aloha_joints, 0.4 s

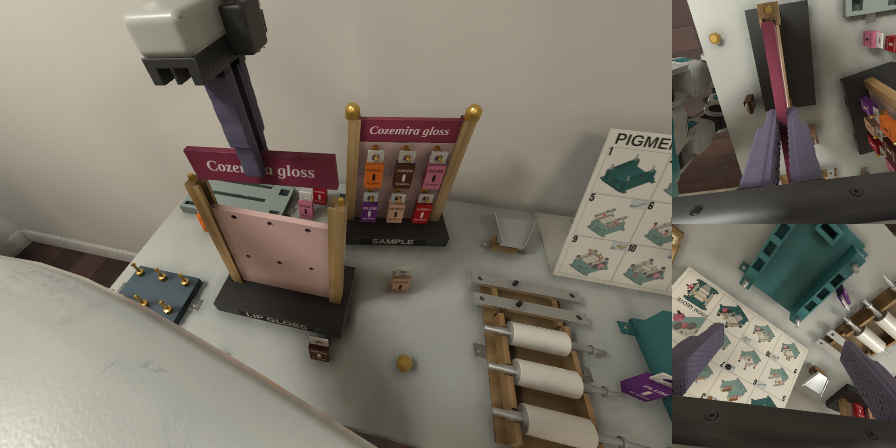R joints 105 72 -80 76 99 -97 -39, 509 -480 329, 28 19 -94, -70 71 -7, 128. L joints 131 64 -101 118 119 -99 -19, 353 259 335, 3 -10 -100, 97 26 0, 9. Torso joints 391. Base. Head 28 49. Camera 139 37 557, 58 31 -75, 47 -88 0
[2.279, 1.122, -1.769, 2.062, 2.085, -1.720, -0.334, 0.07, 1.834, 1.248, -1.403, 1.318, 1.721, -1.689, -0.677, 1.00, 0.391, 0.000, 0.000, 0.000, 0.488, 0.854]

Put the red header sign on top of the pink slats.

[2.264, 1.139, -1.774, 2.080, 2.069, -1.709, -0.345, 0.00, 1.834, 1.249, -1.403, 1.318, 1.721, -1.689, -0.677, 1.00, 0.391, 0.000, 0.000, 0.000, 0.488, 0.854]
